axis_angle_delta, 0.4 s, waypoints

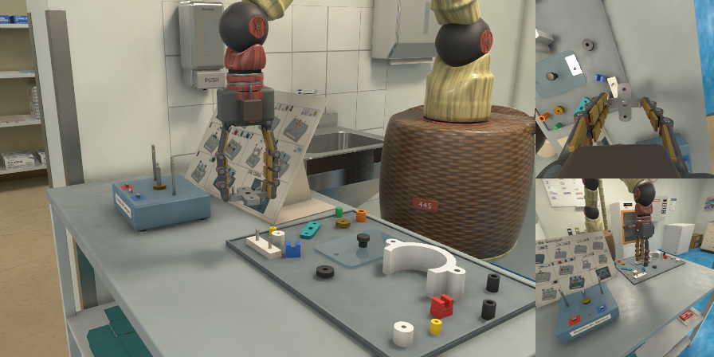R 672 -163 134, 0 1 -100, 81 -58 -1, 69. Camera 1337 393 401, -76 -58 -28, -61 79 0

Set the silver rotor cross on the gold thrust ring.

position: -2.6 -14.2 3.9; rotation: -0.10 -0.02 1.00 6.2; gripper: 5.7
